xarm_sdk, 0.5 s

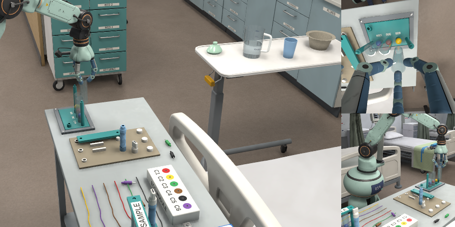R 496 181 164, 1 -1 -100, 72 69 0, 26, tips 0 -21 146, 19 11 146, -18 10 147. Base. Camera -128 -1489 1018, 46 74 -49, 86 -51 5
arm.set_servo_cartesian([495.7, 181.0, 163.6, -180.0, 0.8, 133.8])
arm.set_gripper_position(155)
arm.move_thumb(0.0, -20.7, 146.3)
arm.move_index(18.5, 10.6, 146.3)
arm.move_middle(-18.3, 10.0, 146.7)
base.move(0.0, 0.0, 0.0)

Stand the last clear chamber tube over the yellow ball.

arm.set_servo_cartesian([467.8, 192.1, 163.7, -180.0, 0.3, 133.8])
arm.set_gripper_position(68)
arm.move_thumb(0.0, -11.4, 142.3)
arm.move_index(4.7, 4.0, 140.1)
arm.move_middle(-4.2, 2.9, 139.7)
